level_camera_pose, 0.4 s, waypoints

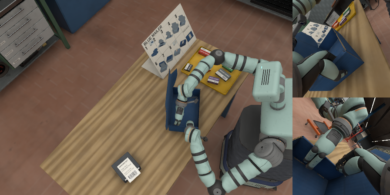R 46 1326 557, -18 97 -17, -29 -22 -93, 0, tips 13 38 103, 19 45 106, 3 39 104. L 112 1385 537, -10 99 2, -2 2 -100, 3, tips 14 -32 103, 17 -47 104, 5 -48 103. Base. Camera 1423, -9 87 48, 99 10 0
R511831389482597483471478407000t500500500i500500500m500500500 L528846384490599502498502400003t500500500i500500500m500500500 B500500500

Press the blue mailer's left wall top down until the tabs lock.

R511835389482597483470478407001t498501499i499497499m500498500 L528847384489599503498503400000t507469481i500520489m499514492
